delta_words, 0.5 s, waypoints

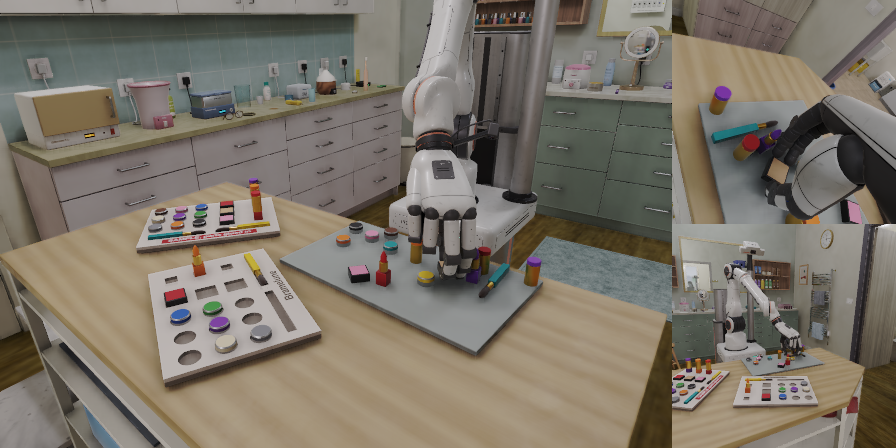R 187 385 693, 0 100 1, -1 1 -100, 34, tips 22 39 176, 34 94 178, 9 94 178, -14 57 94, -30 55 85. Base. Camera 421, -1 40 91, 100 3 0

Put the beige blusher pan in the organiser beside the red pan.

R down 2 tipaway 0 close 19t500510498i499494499m500493498r500500497l501501496
